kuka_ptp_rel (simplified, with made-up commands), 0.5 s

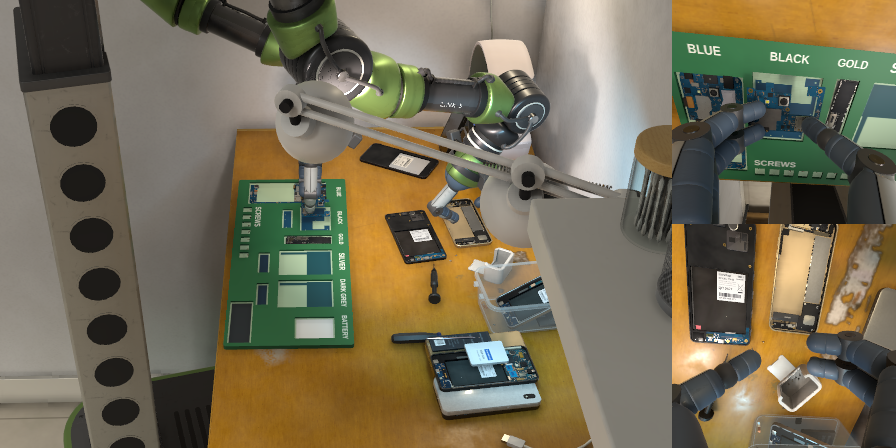R joints -8 16 58 9 -106 -5, 484 -124 71, 10 20 -97, 98 13 13, 36, tips 0 -27 130, 12 26 130, -12 26 131. L joints -32 -18 90 43 -66 92, 254 29 50, -3 0 -100, -26 -97 1, 32, tips 0 25 145, 12 -25 147, -12 -25 146. Torso joints 792. Base. Camera -116 -1398 1054, 23 78 -58, 96 -28 0

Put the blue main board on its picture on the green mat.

R: PTP_REL {A1 0.01, A2 0.03, A3 -0.05, A4 0.00, A5 0.02, A6 -0.01}
R: GRIP(36.6)
L: PTP_REL {A1 0.09, A2 1.34, A3 -4.88, A4 1.69, A5 2.56, A6 -3.74}
L: GRIP(17.5)
